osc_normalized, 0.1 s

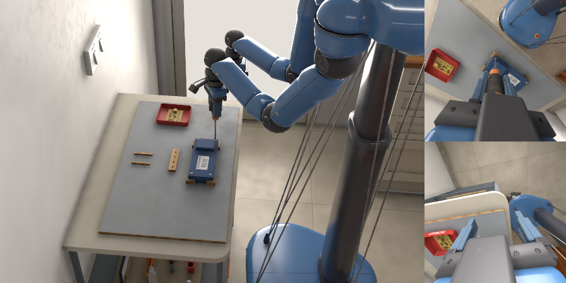R 312 -453 102, 0 0 -100, -100 8 0, 86. L 383 -181 194, 0 0 -100, -37 93 0, 33. Base. Camera 376 1392 1468, 1 -74 -67, -100 -1 0

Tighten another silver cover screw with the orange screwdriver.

[0.000, 0.000, 0.000, 0.000, 0.000, 0.000, -0.84, -0.002, 0.002, -0.002, -0.001, -0.001, 0.343, 1.00, 0.000, 0.000, 0.000]
